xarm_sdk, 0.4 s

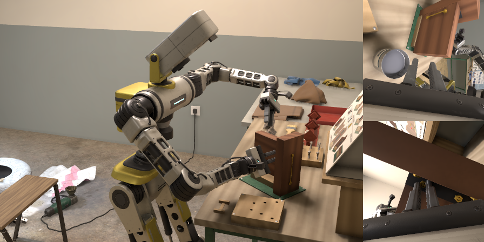R 454 181 965, 62 77 15, 51 -25 -83, 12. L 336 405 1007, 21 -74 -64, -29 -67 68, 24. Base. Camera 880 -1400 1667, -45 83 -33, 88 47 0
right.set_servo_cartesian([454.5, 181.0, 965.1, -79.7, -33.0, -44.8])
right.set_gripper_position(92)
left.set_servo_cartesian([335.9, 405.1, 1007.2, 133.0, -20.6, -2.5])
left.set_gripper_position(185)
base.move(0.0, 0.0, 0.0)

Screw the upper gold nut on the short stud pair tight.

right.set_servo_cartesian([455.5, 182.8, 968.5, -89.5, -2.4, -41.6])
right.set_gripper_position(52)
left.set_servo_cartesian([336.4, 405.4, 1006.7, 133.0, -20.6, -2.4])
